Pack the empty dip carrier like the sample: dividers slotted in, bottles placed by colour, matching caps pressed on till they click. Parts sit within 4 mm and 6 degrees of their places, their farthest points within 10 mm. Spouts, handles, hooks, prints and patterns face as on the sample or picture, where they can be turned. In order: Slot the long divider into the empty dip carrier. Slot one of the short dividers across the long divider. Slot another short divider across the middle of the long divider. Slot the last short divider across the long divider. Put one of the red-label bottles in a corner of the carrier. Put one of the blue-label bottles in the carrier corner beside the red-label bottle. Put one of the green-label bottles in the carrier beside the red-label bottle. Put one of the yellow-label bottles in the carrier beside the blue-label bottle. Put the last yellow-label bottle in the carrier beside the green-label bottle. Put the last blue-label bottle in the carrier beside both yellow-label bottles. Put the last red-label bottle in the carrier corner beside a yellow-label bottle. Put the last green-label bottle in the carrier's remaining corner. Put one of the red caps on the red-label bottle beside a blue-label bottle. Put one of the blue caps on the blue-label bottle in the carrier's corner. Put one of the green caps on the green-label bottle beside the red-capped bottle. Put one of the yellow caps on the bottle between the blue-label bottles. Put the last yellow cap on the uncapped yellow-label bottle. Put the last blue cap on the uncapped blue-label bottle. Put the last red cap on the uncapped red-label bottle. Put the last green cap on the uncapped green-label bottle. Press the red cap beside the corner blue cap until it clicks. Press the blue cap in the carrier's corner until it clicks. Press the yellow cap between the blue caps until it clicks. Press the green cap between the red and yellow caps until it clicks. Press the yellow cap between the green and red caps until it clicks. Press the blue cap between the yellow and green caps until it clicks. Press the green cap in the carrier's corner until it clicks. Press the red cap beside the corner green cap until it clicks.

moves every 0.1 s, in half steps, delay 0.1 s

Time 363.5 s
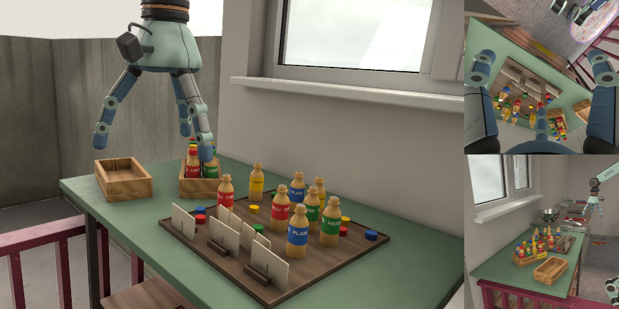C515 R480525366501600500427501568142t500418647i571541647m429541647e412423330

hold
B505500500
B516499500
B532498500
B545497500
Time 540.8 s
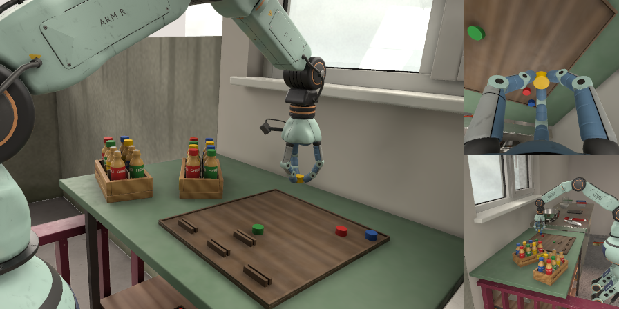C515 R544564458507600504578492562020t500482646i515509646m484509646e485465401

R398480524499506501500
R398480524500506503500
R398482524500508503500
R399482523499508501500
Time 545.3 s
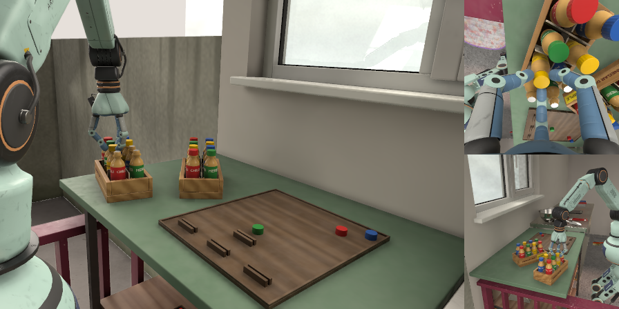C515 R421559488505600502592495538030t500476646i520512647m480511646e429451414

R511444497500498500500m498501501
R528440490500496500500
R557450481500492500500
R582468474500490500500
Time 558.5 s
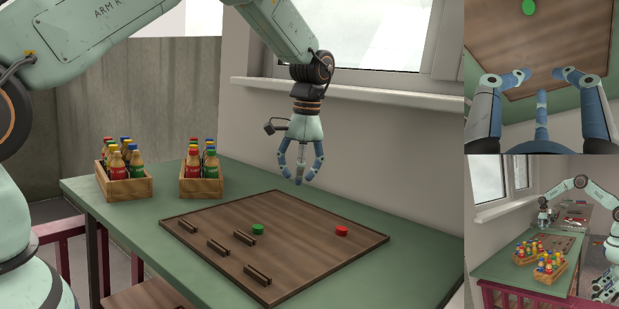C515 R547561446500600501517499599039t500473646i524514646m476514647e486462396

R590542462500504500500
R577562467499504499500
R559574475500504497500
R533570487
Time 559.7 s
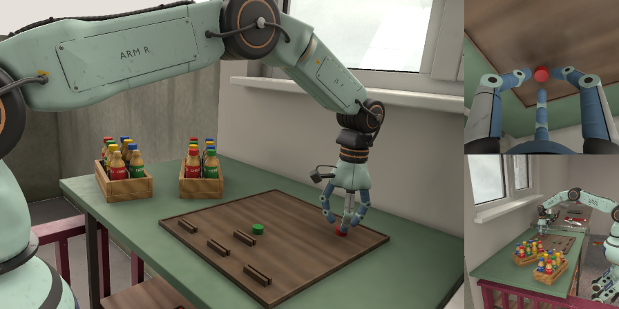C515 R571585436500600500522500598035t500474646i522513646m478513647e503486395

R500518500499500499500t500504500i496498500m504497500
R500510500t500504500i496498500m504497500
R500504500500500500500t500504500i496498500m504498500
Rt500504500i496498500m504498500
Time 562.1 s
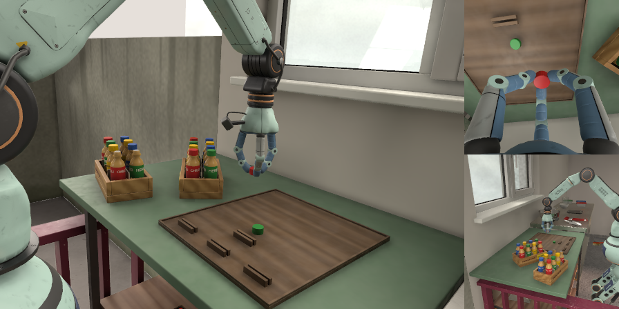C515 R516559452501600500492500600020t500481646i516509646m486508646e471449396

R400480529499484501500
R400480529500484500500
R400478529501484501500
R401478527500486503500
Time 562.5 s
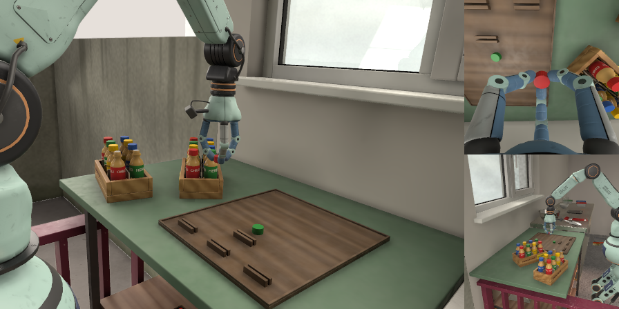C515 R491553459501600500478500598020t500481646i516509646m486508646e458441395

R402480528499486501500
R401480530499484501500
R400480529500484503500
R398480527501484501500
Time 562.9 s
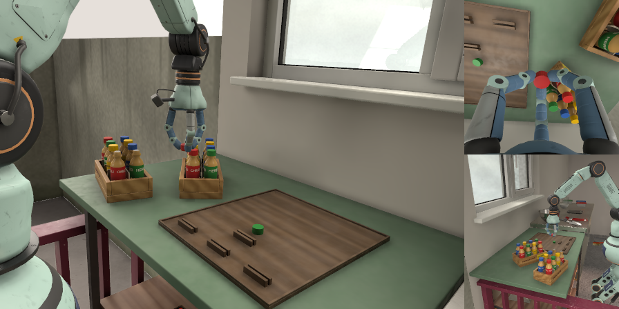C515 R472550464501600500469500595020t500481646i516509646m486508646e451439396

R401480527500484500500
R400478529499484501500
R400480531500484503500
R401488530501484501500
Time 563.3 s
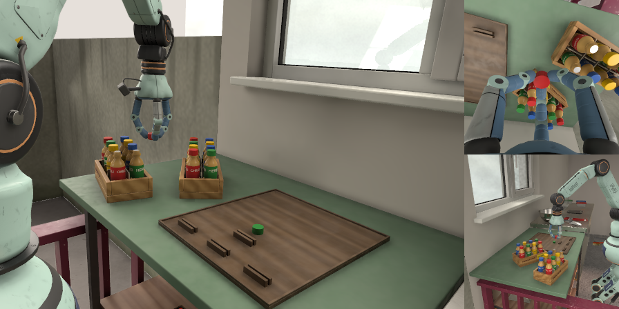C515 R450545471501600500458501591020t500481646i516509646m486508646e443438397

R401500527500484500500t500512494i485490491m513493493
R415520523499486501500
R435538519500490503500
R462546512501494501500
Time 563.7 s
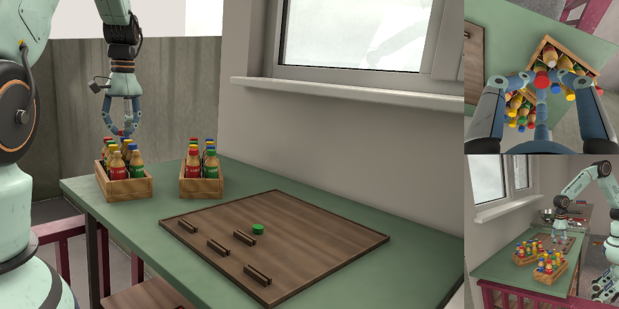C515 R431547476501600500448501585020t500481646i516509646m486508646e435440401

R483544504
R496528499
hold
hold
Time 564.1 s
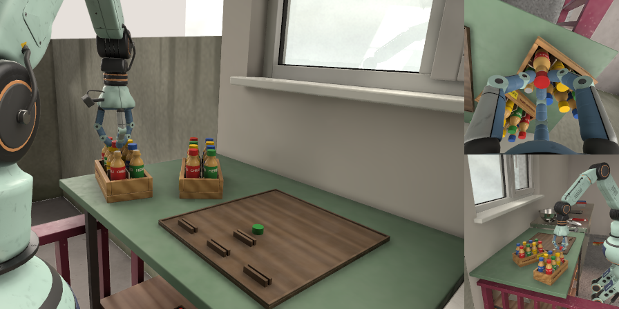C515 R427554477500600500446500584020t500481646i516509646m486508646e433443406

hold
R500508503
R500516503
R501520501
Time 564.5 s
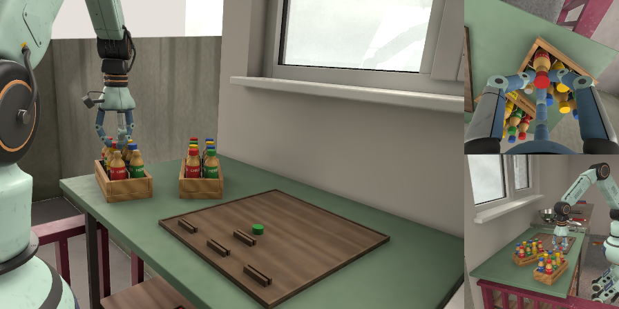C515 R427555478500600500446500584020t500481646i516509646m486508646e433444406

R500518500501500501500
R500514500
R500510500
R500508500
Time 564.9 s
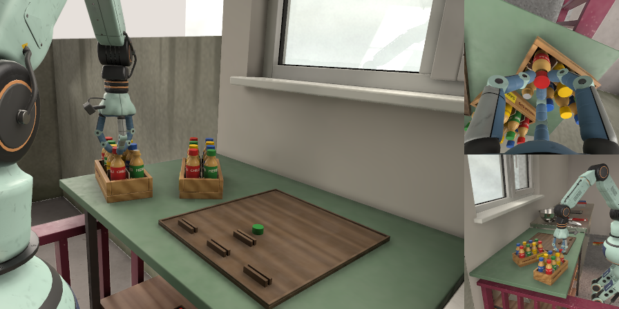C515 R427559478500600501446499584020t500481646i516509646m486508646e433445408

R500508500
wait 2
R500502500t501509496i489492494m510495495
R500504500t500503499i496497499m503498499
Rt500499500i501500500m499500500
Rt500497500i502502500m497501500
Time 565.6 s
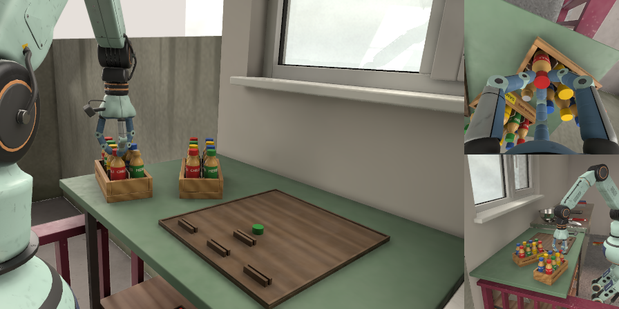C515 R427560478500600501446499584021t500481646i517510646m485508646e433446408

R500500500t500495500i504503500m496502500
R500492500t500493500i506504500m492505500
R500476500i505503500
R501462499
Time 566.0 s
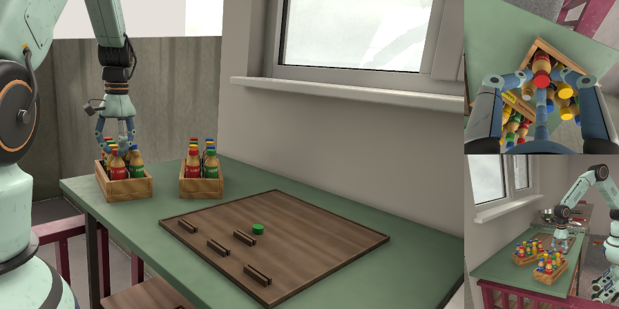C515 R427559478500600501446499584033t500475646i521513646m480511646e433445408

R508450497t500499501m498501501
R521444492500502500500
R546454479500506500500
R569472468499510499500
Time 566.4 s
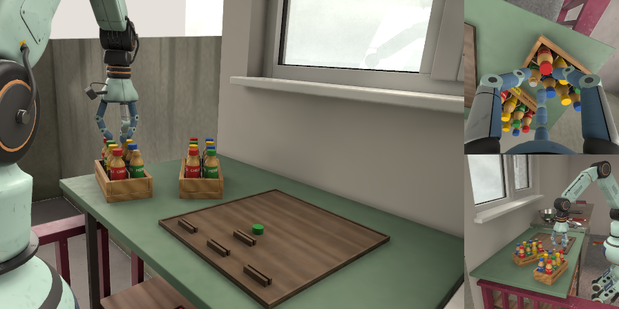C515 R430548476500600501447499585038t500473647i524514646m476513647e434441403

R583492461499512499500
R590508459500512500500
R592518456500512500500
R592522456499512499500
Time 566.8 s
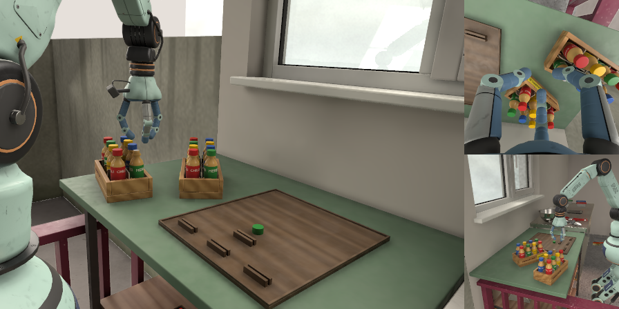C515 R449547468500600501455499589038t500473647i524514646m476513647e441437396

R591522458499512499500
R590522457499512499500
R591524455500512500500
R591524458501512499500
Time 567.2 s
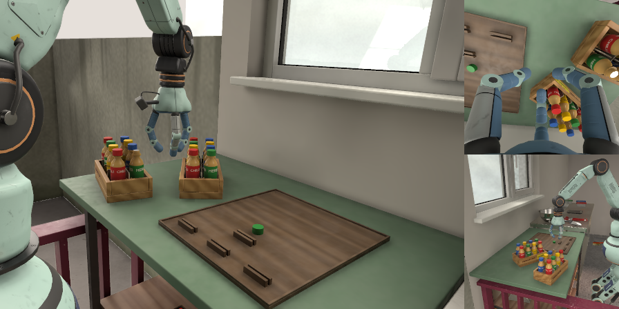C515 R468552458500600500463500593038t500473647i524514646m476513647e448436392

R591524458500512497500
R590524457499512499500
R591524458499512499500
R591524458499512499500
